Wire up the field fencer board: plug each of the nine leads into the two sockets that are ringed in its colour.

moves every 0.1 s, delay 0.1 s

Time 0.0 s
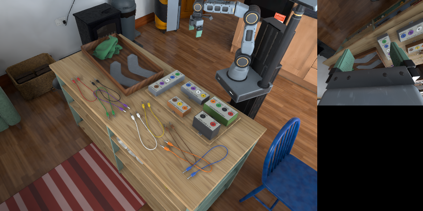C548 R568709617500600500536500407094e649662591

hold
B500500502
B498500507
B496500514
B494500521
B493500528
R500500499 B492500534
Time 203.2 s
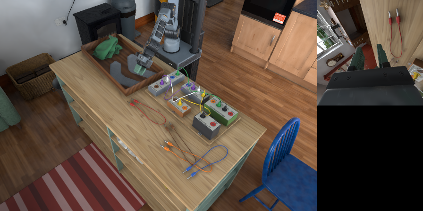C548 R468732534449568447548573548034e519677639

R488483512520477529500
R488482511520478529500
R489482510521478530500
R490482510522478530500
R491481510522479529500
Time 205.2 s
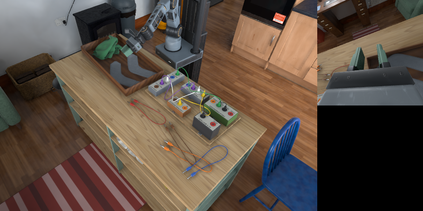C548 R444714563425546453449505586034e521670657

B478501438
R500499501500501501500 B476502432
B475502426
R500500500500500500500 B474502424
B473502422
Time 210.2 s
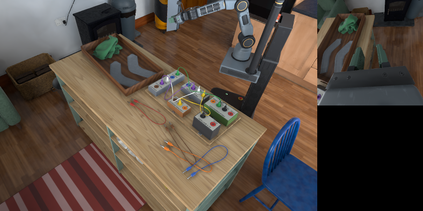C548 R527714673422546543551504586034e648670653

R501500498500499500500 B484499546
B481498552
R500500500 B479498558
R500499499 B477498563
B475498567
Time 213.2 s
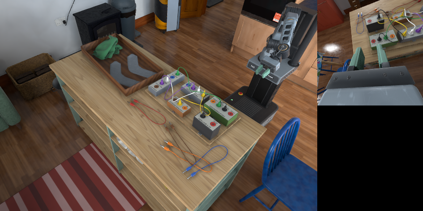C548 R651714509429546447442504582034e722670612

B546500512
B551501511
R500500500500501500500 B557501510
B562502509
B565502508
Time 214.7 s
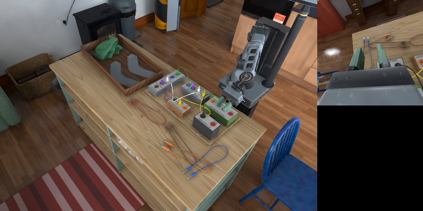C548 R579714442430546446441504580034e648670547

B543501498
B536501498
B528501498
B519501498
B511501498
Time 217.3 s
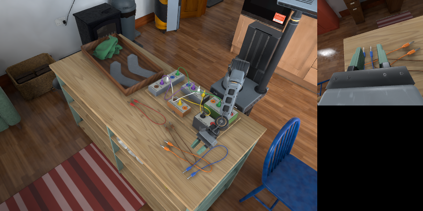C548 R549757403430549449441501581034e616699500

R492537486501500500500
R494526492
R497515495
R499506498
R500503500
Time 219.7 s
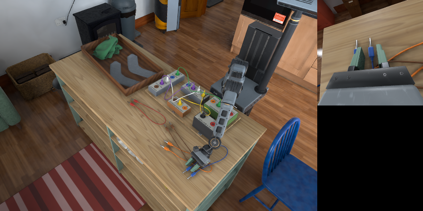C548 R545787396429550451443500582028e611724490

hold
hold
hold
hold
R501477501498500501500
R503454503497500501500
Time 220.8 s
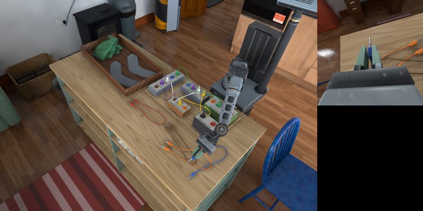C548 R551762403428547448441498581013e617700499

R515451517499496508500
R509446510496497509500
R505443504494498511500
R502443501493498512500
R501442501493497513500
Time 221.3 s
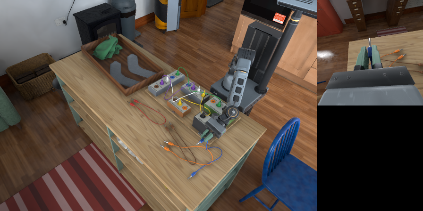C548 R559735411425534443437491577013e624683512

R500441501492497513500
R500441501491497513500
R501440500491498514500
R501441501491498514500
R502441501490498514500
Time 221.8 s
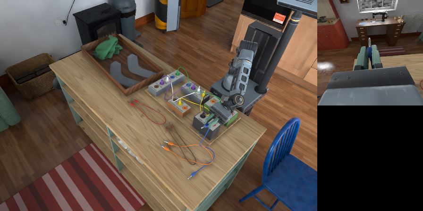C548 R559703411423506436436487576013e626677520

R501440501489498514500
R502441501489498513500
R502441502489499513500
R502441502489499513500
R501441502488499513500
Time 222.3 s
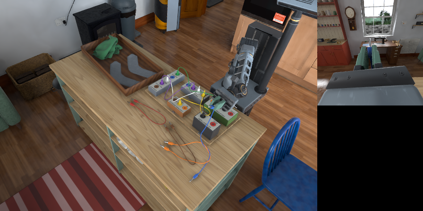C548 R560671412428475436437486576013e627675522

R501441502487500512500
R502441503486500512500
R500442505485500511500
R496446508485502510500
R486461515489504507500
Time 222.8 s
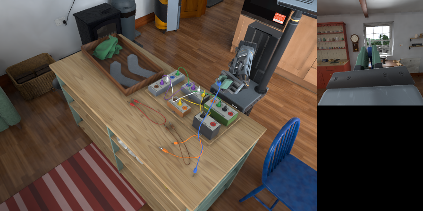C548 R561639413437445445439491579013e624678518

R478480520494506503500
R480490519497506501500
R488495511499504500500
R494498504
R497500502
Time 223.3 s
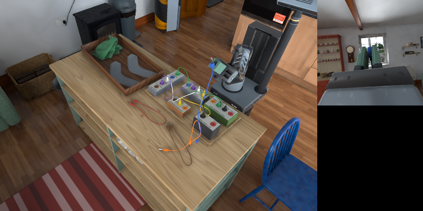C548 R553627421437435457447496585013e620681516

hold
hold
hold
hold
hold
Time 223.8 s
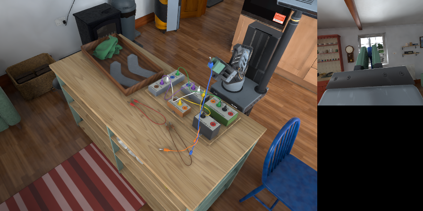C548 R552627421437435458447496585013e620681516

hold
hold
hold
hold
hold
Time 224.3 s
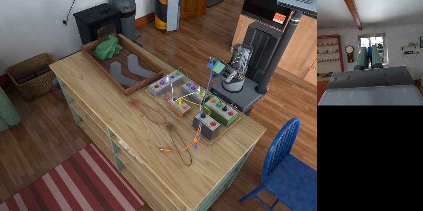C548 R552627421437435458447496585013e620681516

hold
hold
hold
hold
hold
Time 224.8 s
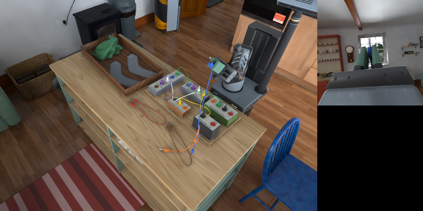C548 R552627421437435458447496585013e620681516

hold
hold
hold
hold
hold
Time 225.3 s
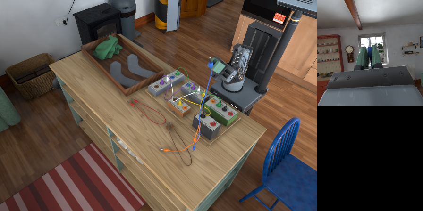C548 R552627421437435458447496585013e620681516

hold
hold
R505487495
R509475490
R509478490
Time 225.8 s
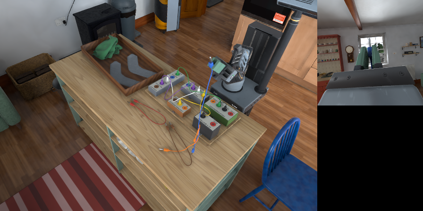C548 R552625421437435458447497585013e620682515

R500502499
R493521508
R490529513
R489531512
R489531511
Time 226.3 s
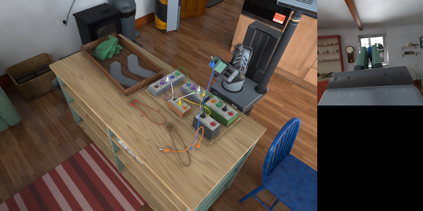C548 R552627421437435458447496585013e620681516

R489530511
R489529511
R495514505
R504489496
R510472490
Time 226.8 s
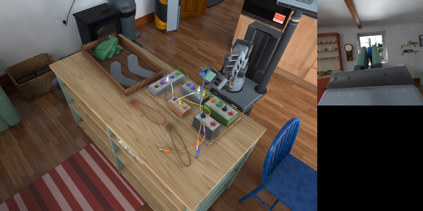C548 R547641426437435458447496585013e620677522

R511468488
R510469488
R510469489
R511468489500500500500
R509476491
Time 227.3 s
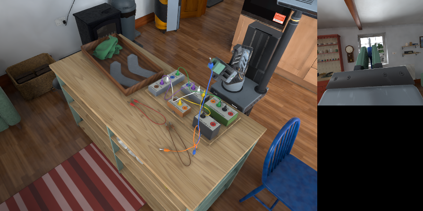C548 R552625420436435458447497585013e620682514

R500500500
R492521508
R490529514
R490531512
R489531511
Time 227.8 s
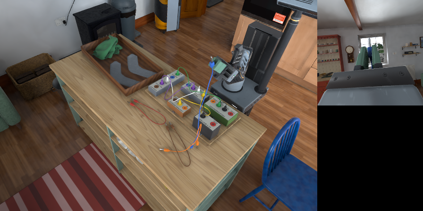C548 R552627421437435458447496585013e620681516

R489531511
R489529511
R496512504
R504487496
R510472490
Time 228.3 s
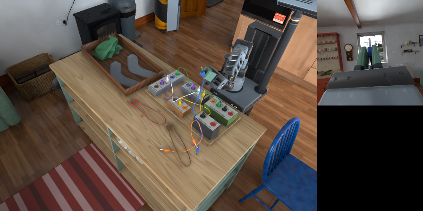C548 R547641426437435458447496585013e620677521

R511468488
R510468488
R510468489
R511469489
R508478492
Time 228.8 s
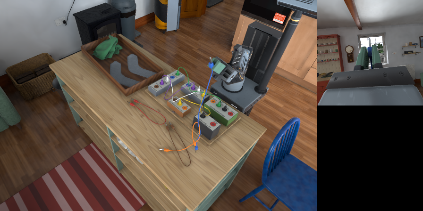C548 R552625420436435458447497585013e620683514

R499503501
R492522509
R490529513
R490531512
R489532511
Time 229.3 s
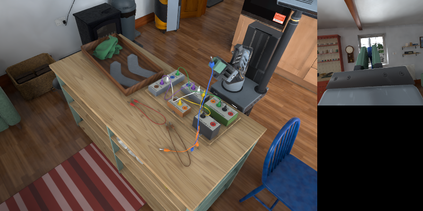C548 R552627421437435458447496585013e620681516

R489530512
R489529511
R497509503
R505485494
R510471489
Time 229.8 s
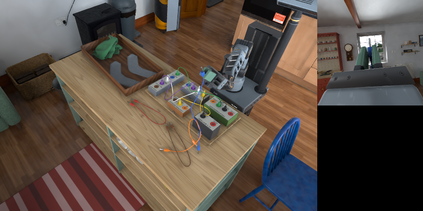C548 R547641426437435458447496585013e620677522

R511468488
R510468489
R510468489
R511469488
R507476494
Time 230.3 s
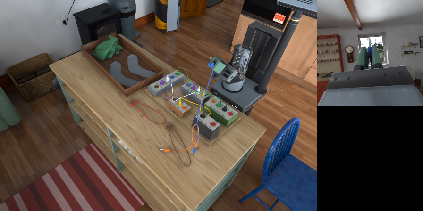C548 R553624420436436458447497585013e620683514

R496491506
R490499513
R493501509
hold
hold
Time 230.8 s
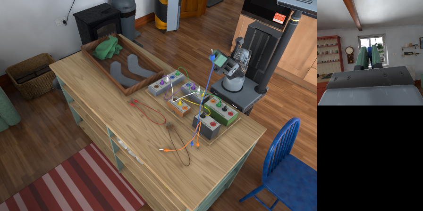C548 R552619422437435458447497585013e618684512

hold
hold
hold
hold
hold
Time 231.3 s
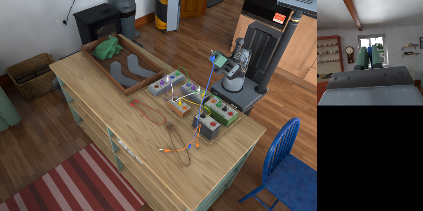C548 R552619421436435458447497585013e618685512

hold
hold
hold
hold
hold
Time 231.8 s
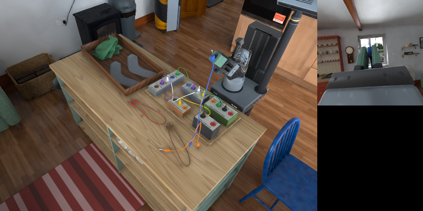C548 R552619421436435458447497585013e618685512

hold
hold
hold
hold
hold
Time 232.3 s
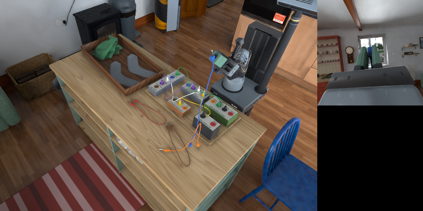C548 R552619421436435458447497585013e618685512

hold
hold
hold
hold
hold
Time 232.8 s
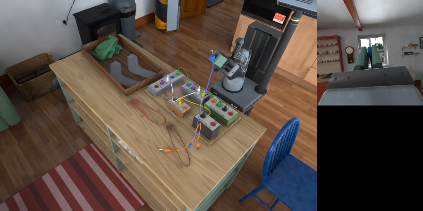C548 R552619421436435458447497585013e618685512

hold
R500497500e500497500
R500491500e500491500
R500483501e500484500
R500476501e499483497
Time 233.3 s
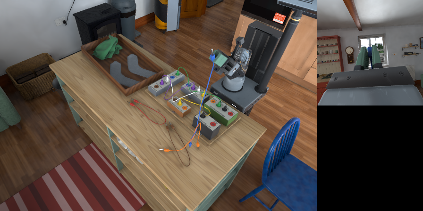C548 R552618421436435458447497585013e618683512

R499475500e498484496
R499476500e498483497
R500479500e500480499
R501480500e500480500
R500479500e500480500
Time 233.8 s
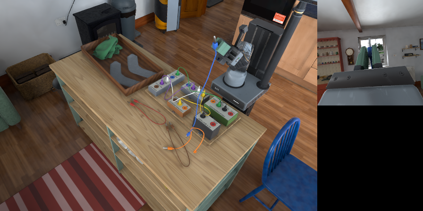C548 R552605421436435458447497585013e618673511

R500480500e500479500
R500481500e500478501
R500485500e502475504
R500491500e502481504
hold
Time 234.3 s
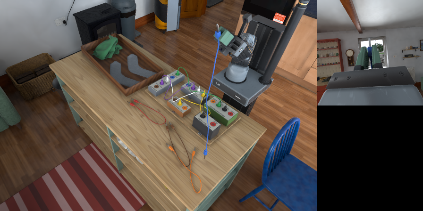C548 R552595421437435458447496585013e618662512

hold
hold
hold
hold
hold
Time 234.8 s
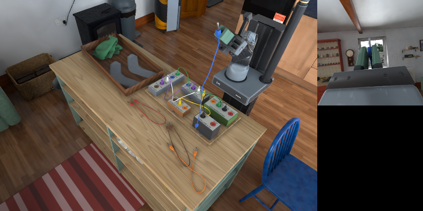C548 R552594421436435458447497585013e618660512

hold
hold
hold
hold
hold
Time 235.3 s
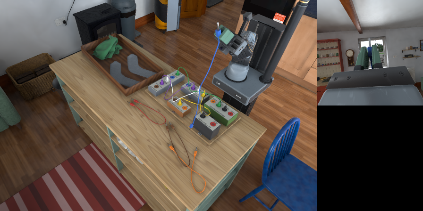C548 R552594421436435458447497585013e618660512

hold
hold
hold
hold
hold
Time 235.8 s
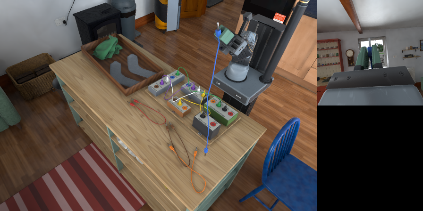C548 R552594421436435458447497585013e618660512

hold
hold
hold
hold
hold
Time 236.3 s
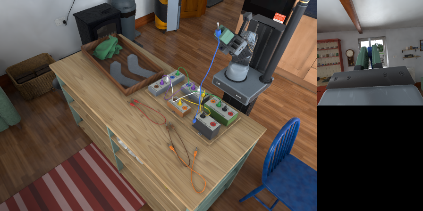C548 R552594421436435458447497585013e618660512

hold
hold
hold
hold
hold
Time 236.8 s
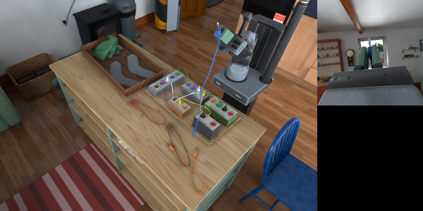C548 R552594421436435458447497585013e618660512

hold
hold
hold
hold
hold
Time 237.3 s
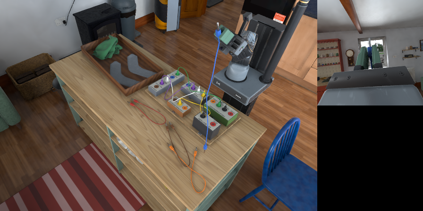C548 R552594421436435458447497585013e618660512

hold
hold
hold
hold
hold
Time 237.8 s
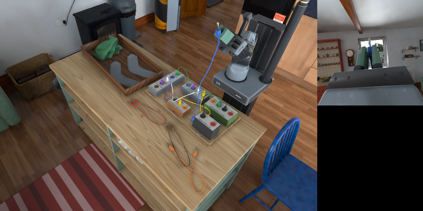C548 R552594421436435458447497585013e618660512

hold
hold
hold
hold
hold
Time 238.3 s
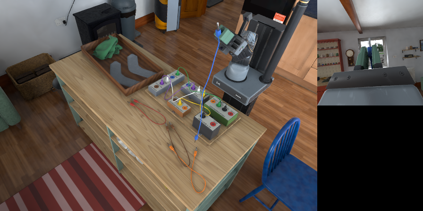C548 R552594421436435458447497585013e618660512

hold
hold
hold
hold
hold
